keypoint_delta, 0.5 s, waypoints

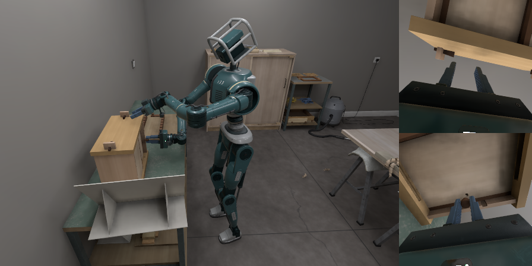R -318 696 1159, -100 -2 -9, 2 -100 -1, 20. L -368 506 1113, -90 43 -9, 10 0 -100, 44. Base. Camera 840, 0 49 87, 100 0 0

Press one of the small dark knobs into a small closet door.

R488498500500477497499517497 L500518500499500504499500492 B500500500
